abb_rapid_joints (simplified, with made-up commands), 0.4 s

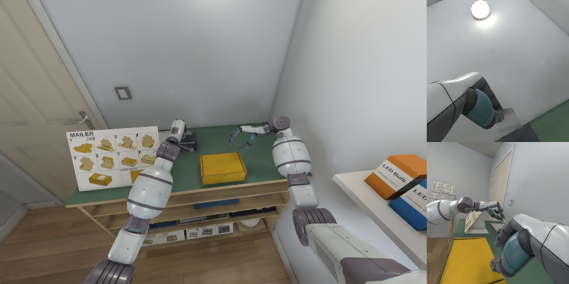R joints 45 22 5 80 85 -93 -40, 721 -248 1021, -11 58 -81, 55 71 44, 30, tips 21 33 153, 30 83 154, 6 83 155. L joints 40 9 -24 96 -13 -31 33, 875 26 1062, 77 -19 -61, -61 7 -79, 0, tips 22 -46 153, 26 -61 154, 9 -55 79. Torso joints 539. Base. Camera 151 -15 1529, 77 -14 -62, -18 -98 0
T_ROB_R: MoveAbsJ [44.8,22.3,4.5,80.4,85.0,-93.4,-39.9], v10, fine, tool0;
T_ROB_R: g_MoveTo 29.7;
T_ROB_R: Set_thumb [21.4,33.0,153.0];
T_ROB_R: Set_index [30.0,83.0,154.4];
T_ROB_R: Set_middle [5.9,83.2,154.6];
T_ROB_L: MoveAbsJ [39.6,9.4,-23.7,96.3,-12.5,-31.0,32.8], v10, fine, tool0;
T_ROB_L: g_MoveTo 0.0;
T_ROB_L: Set_thumb [21.7,-45.8,153.0];
T_ROB_L: Set_index [25.5,-61.3,154.0];
T_ROB_L: Set_middle [8.6,-55.2,79.0];
Set_torso [539.3];
Set_base [0.0,0.0,0.0];

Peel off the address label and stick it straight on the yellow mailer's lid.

T_ROB_R: MoveAbsJ [44.8,22.2,4.5,80.3,84.9,-93.3,-39.9], v10, fine, tool0;
T_ROB_R: g_MoveTo 30.1;
T_ROB_R: Set_thumb [21.4,32.7,153.1];
T_ROB_R: Set_index [30.0,82.7,154.5];
T_ROB_R: Set_middle [5.9,82.6,154.1];
T_ROB_L: MoveAbsJ [35.9,7.1,-26.4,101.5,-23.9,-33.9,41.9], v150, fine, tool0;
T_ROB_L: Set_thumb [22.6,-54.4,150.0];
T_ROB_L: Set_index [25.6,-59.3,152.0];
T_ROB_L: Set_middle [8.6,-55.3,79.0];
